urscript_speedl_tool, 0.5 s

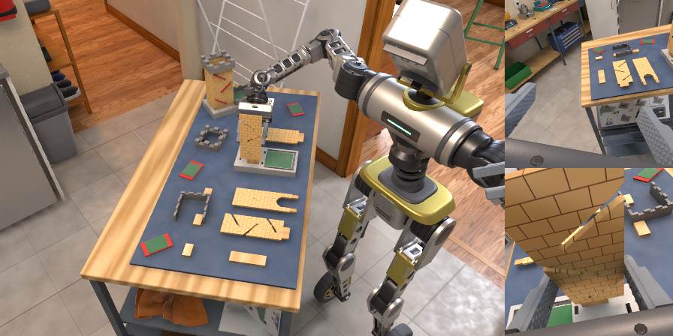R -9 873 1042, -15 52 -84, -98 0 17, 69. L 456 597 582, -92 38 11, 28 40 87, 110. Base. Camera 1001, 0 69 72, 100 0 0

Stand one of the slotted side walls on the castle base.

speedl(in_tool([-0.032, 0.000, 0.021, 0.01, 0.00, 0.00]), a=5) # right
rq_move(118) # right
speedl(in_tool([0.000, 0.000, 0.000, 0.00, 0.00, 0.00]), a=5) # left
rq_move(0) # left
set_base([0.000, 0.000, 0.000])
